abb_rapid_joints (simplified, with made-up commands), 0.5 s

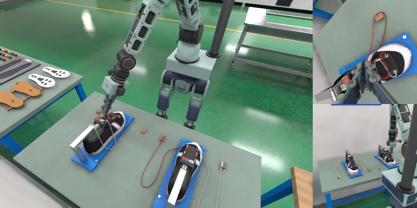R joints 2 35 -22 117 23 4 67, 535 -236 139, 36 -32 -88, -87 22 -44, 4. Torso joints 432. Base. Camera 892 206 698, -64 -30 -71, -44 90 2
MoveAbsJ [1.8,35.0,-22.2,116.9,23.3,3.7,66.7], v10, fine, tool0;
g_MoveTo 4.0;
Set_torso [431.9];
Set_base [0.0,0.0,0.0];

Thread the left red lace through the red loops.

MoveAbsJ [-0.4,35.5,-24.1,116.9,23.7,3.8,67.6], v20, fine, tool0;
g_MoveTo 0.0;
